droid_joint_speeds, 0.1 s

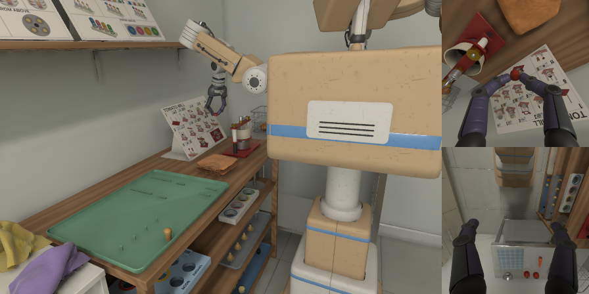R joints 141 -10 -100 90 -68 49 106, 283 14 329, 0 0 -100, 0 100 0, 126, tips 0 -74 146, 0 74 147. L joints 5 122 -14 111 -66 9 75, 293 610 240, 17 25 -95, -81 59 1, 12, tips 0 14 146, 0 -15 146. Torso joints 543. Base. Camera -855 -42 518, 83 46 -33, 47 -88 -5

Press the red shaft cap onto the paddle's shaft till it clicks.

[0.00, 0.00, 0.00, 0.00, 0.00, 0.00, 0.00, 0.00, 0.000, 0.000, 0.000, 0.000, 0.000, 0.000, -1.09, 0.24, 0.88, -0.53, 0.31, 0.28, -0.36, 1.00, 0.000, 0.000, 0.000, 0.000, 0.000, 0.000, 0.000, 0.000, 0.000, 0.00]
